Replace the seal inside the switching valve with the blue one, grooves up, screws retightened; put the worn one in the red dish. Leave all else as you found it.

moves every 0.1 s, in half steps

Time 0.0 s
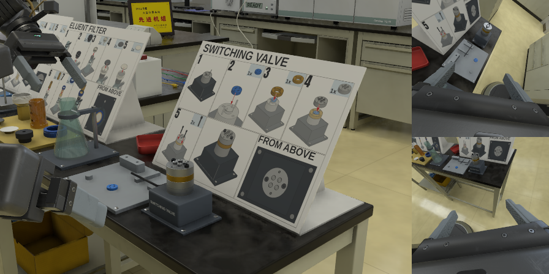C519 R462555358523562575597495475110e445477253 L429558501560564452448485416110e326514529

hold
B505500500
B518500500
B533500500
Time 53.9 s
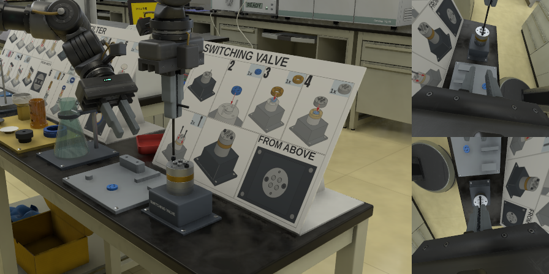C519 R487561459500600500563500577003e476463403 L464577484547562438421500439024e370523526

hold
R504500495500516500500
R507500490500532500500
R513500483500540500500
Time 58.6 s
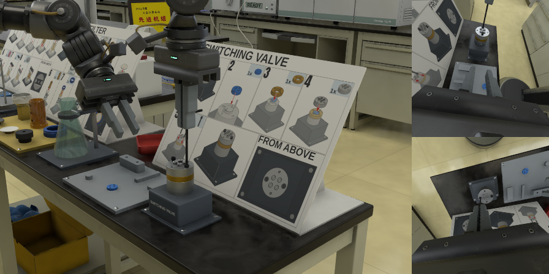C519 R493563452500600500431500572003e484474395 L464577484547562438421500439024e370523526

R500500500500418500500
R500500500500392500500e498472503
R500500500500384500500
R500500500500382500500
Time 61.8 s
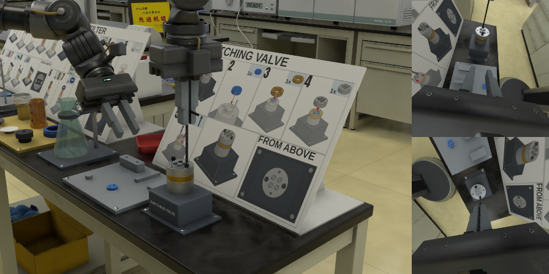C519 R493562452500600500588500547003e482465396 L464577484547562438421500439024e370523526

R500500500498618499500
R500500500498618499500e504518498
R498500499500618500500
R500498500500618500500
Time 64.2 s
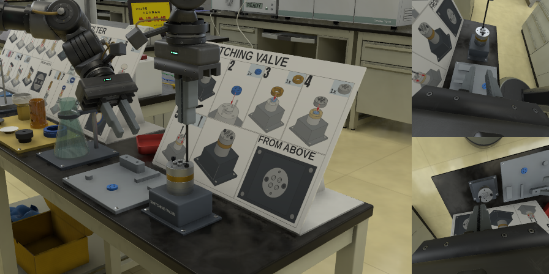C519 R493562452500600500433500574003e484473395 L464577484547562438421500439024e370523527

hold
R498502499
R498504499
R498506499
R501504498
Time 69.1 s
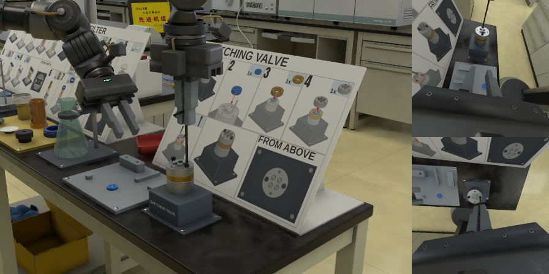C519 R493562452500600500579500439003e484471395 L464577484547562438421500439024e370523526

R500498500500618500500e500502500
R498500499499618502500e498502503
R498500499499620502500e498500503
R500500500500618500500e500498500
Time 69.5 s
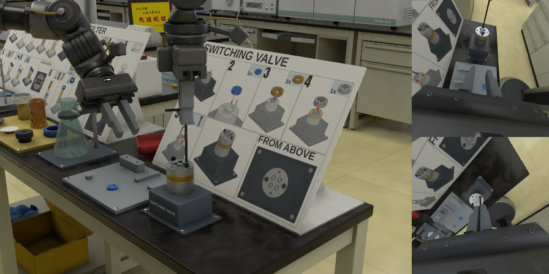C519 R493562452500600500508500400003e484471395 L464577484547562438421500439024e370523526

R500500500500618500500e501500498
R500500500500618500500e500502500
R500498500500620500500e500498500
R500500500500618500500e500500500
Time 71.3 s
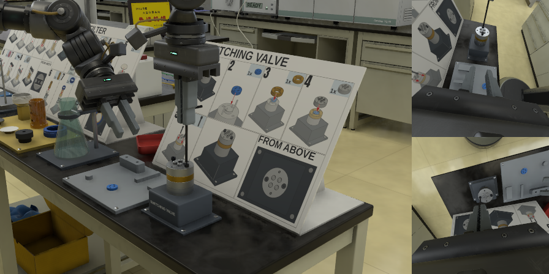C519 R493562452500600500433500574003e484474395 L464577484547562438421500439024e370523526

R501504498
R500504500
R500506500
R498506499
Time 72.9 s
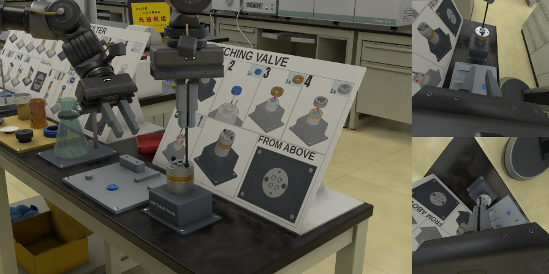C519 R493563452499600500407500464003e482467397 L464577484547562438421500439024e370524526

R500500500501382498500
R500500500500382500500e495484504
R500500500498382499500e495496506
R500500500500382500500e499500502
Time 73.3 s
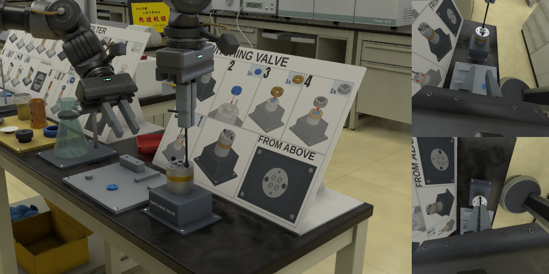C519 R493563452500600500464500407003e481464398 L464577484547562438421500439024e370523526

R500500500500382500500e501502498
R500500500501382498500e502502497
R500498500501382498500e501500498
R500498500502382501500e501498498
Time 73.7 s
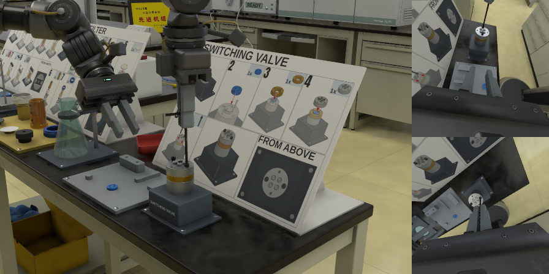C519 R493563452500600500545500411003e481464398 L464577484547562438421500439024e370523526

R500498500500380500500e501500498
R500498500500382500500e501500498
R500498500500382500500e500500500
R500498500502384501500e500498500
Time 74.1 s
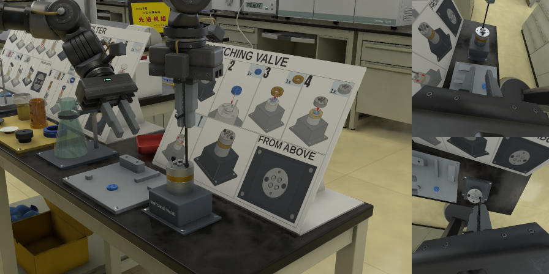C519 R493563452500600500596500473003e481464398 L464577484547562438421500439024e370523526

R500498500502380501500e501500498
R500498500500382500500e500500500
R500498500500382500500e499498502
R500498500500382500500e499496502
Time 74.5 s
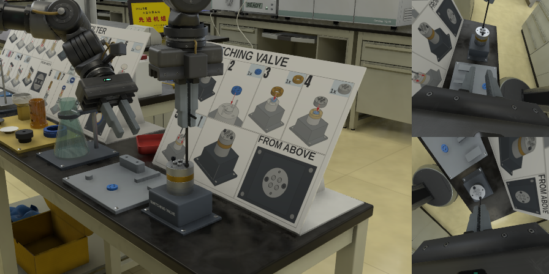C519 R493563452500600500585500553003e481464398 L464577484547562438421500439024e370523526

R500498500502382501500e500498500
R500498500502382501500
R498498499502392501500
R498492499501438498500
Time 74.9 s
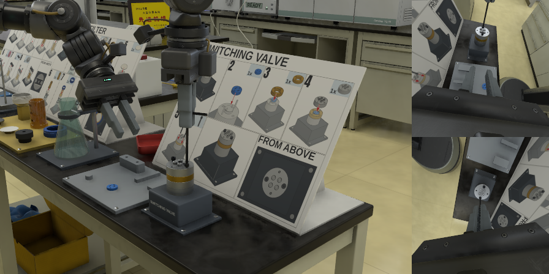C519 R493563452500600501523500597003e480461398 L464577484547562438421500439024e370523526

R497488500500496497500
R500488500500556500500
R500496500499594502500
R501502498499614502500
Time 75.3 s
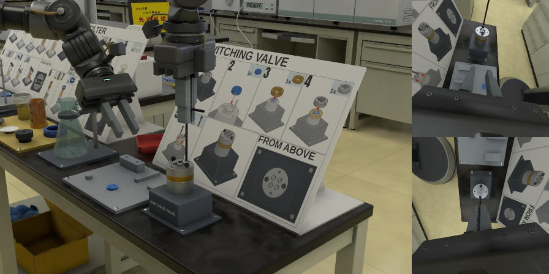C519 R493561452500600500561500579003e481462398 L464577484547562438421500439024e370523526

R500502500500618500500
R501500498500620500500
R498500499500618500500
R498500499500618500500
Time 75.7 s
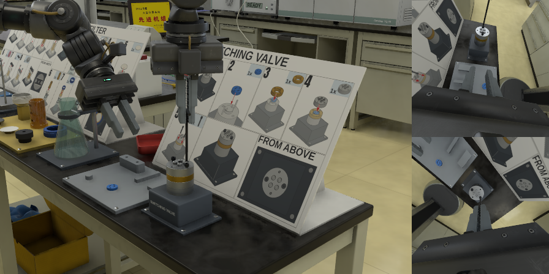C519 R493561452500600500600500507003e483468396 L464577484547562438421500439024e370523526

R498500499500618500500
R500500500500618500500e501510498
R500500500498616499500e496500505
R500498500498618499500e496498505
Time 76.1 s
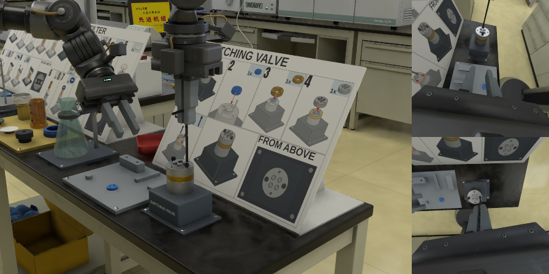C519 R493561452500600500573500431003e484471395 L464577484547562438421500439024e370523526

R500498500500618500500e500502500
R500500500500618500500e504500498
R501502498500618500500e500500500
R500500500500618500500e499494502
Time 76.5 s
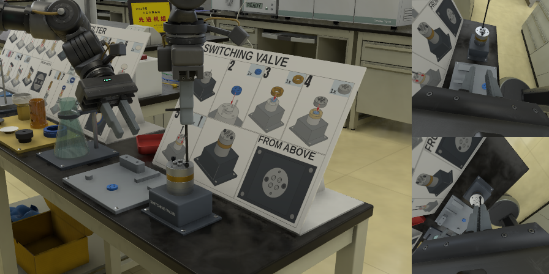C519 R493562452500600500498500400003e484471395 L464577484547562438421500439024e370523526

R500498500500620500500
R497498500500618500500e500502500
R500502497499618502500e499496502
R500500500500618500500
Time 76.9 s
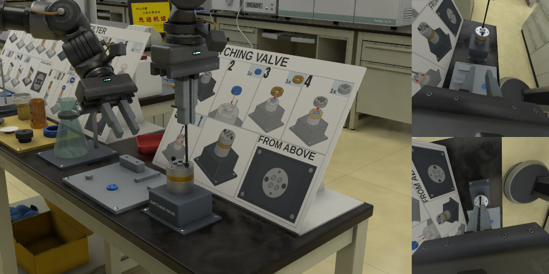C519 R493561452500600500425500434003e484471395 L464577484547562438421500439024e370523526

R500498500500618500500e501504498
R498500499500620500500e501496498
R500500500500618500500e499494502
R500498500500618500500e500500500
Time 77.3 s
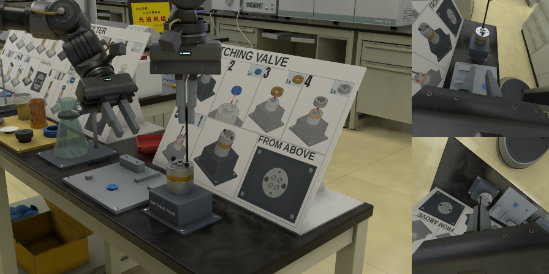C519 R493561452500600500401500512003e484471395 L464577484547562438421500439024e370523526

R498500499500616500500e500500500
R500500497500604500500
R500500500502584501500
R500500500502550501500
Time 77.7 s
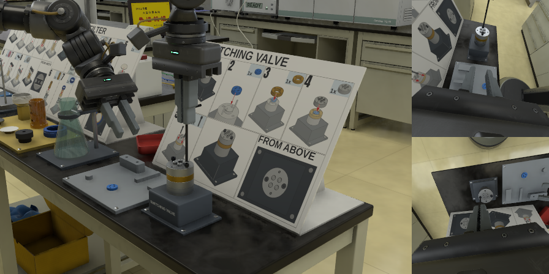C519 R493561452500600500430500571003e484473395 L464577484547562438421500439024e370523526

hold
hold
hold
R500502500
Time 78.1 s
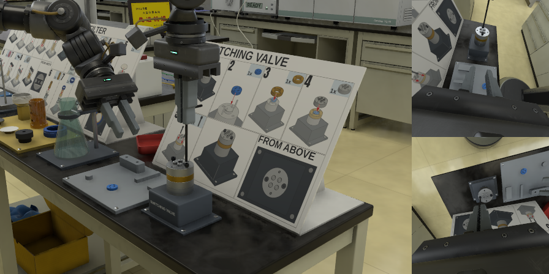C519 R493561452500600500432499574003e484473394 L464577484547562438421500439024e370523526

hold
R501504498
R500504500
R500506500e499498502
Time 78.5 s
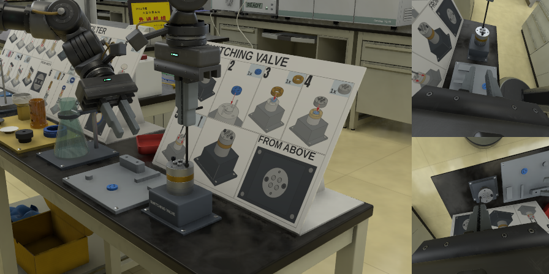C519 R493562452500600501432499574003e484474394 L464577484547562438421500439024e370523526

R500506500e499498502
Re499496502
hold
hold
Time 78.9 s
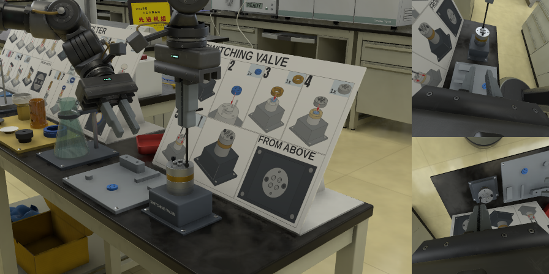C519 R493563452500600501432499573003e484473395 L464577484547562438421500439024e370523526

hold
hold
R500500500498460499500
R499500502498418499500
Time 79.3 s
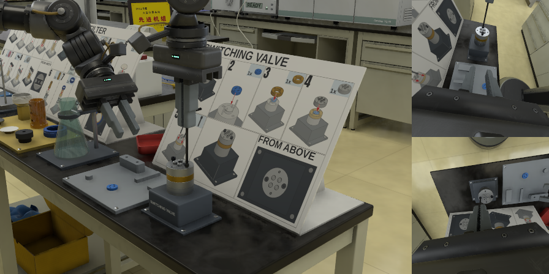C519 R493563452500600500420500560003e484473395 L464577484547562438421500439024e370523526

R500500500500392500500
R500500500500386500500
R500500500501382498500e494470505
R500500500501384498500
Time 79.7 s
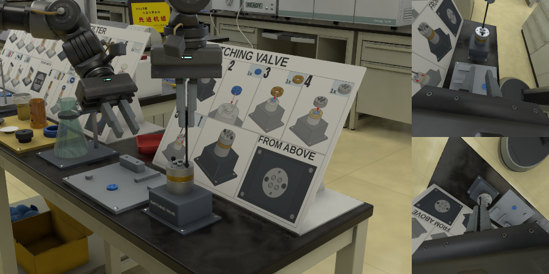C519 R493563452500600500401500484003e483468396 L464577484547562438421500439024e370523526

R500500500500384500500
R500500500500382500500
R500500500500382500500e495488504
R500500500501384498500e500502500
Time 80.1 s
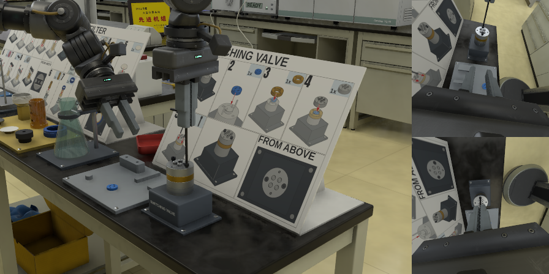C519 R493563452500600500446500416003e481463398 L464577484547562438421500439024e370523526

R500500500501382498500e501502498
R500500500501382498500e501500498
R500498500500382500500e501500498
R500498500500382500500e501500498
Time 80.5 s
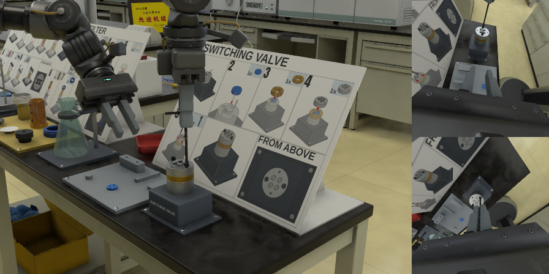C519 R493563452500600500525500403003e481464398 L464577484547562438421500439024e370523526

R502498501500382500500e500498500
R500498500501380498500e499498502
R500498500503380500500e501498498
R500498500502382501500e501500498
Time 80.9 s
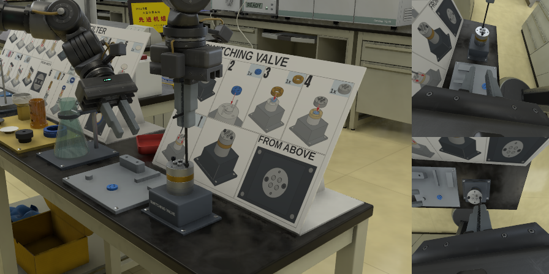C519 R493563452500600500589500454003e481463398 L464577484547562438421500439024e370523526

R502498501502382501500e500498500
R500498500501382498500e501500498
R499498502501382498500e501500498
R500498500500384500500e501502498
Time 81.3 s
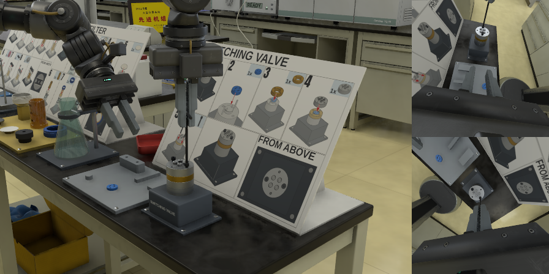C519 R493563452500600500594500535003e481464398 L464577484547562438421500439024e370523526

R500498500502382501500e501500498
R500498500502382501500
R499498502500382500500e492486507
R499498502500392500500
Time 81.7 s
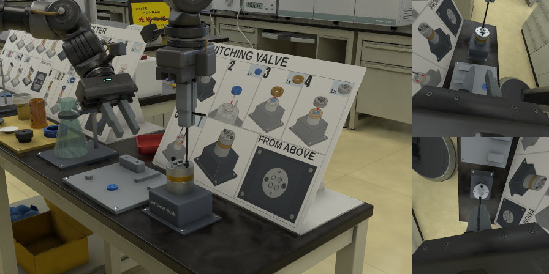C519 R493563452500600500538500593003e480462398 L464577484547562438421500439024e370523526

R497494500500438500500
R498488499502494501500
R498488499502554501500
R501494498500596500500
